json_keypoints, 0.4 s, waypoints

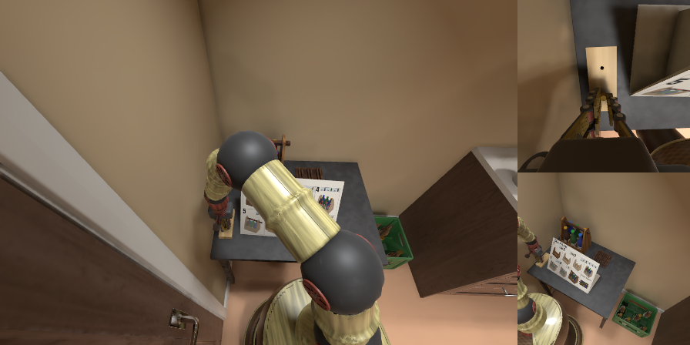R 488 251 817, -1 0 -100, -20 -98 1, 11. Base. Camera 51 182 1763, 60 -11 -80, -18 -98 0
{"arm": {"points": [489.0, 252.0, 937.2, 491.4, 266.6, 817.2, 485.1, 236.3, 817.3]}, "base": [0.0, 0.0, 0.000]}

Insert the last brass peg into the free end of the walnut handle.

{"arm": {"points": [506.7, 220.0, 1041.4, 508.0, 229.3, 921.4, 503.9, 209.7, 921.5]}, "base": [-0.1, 0.0, 0.000]}
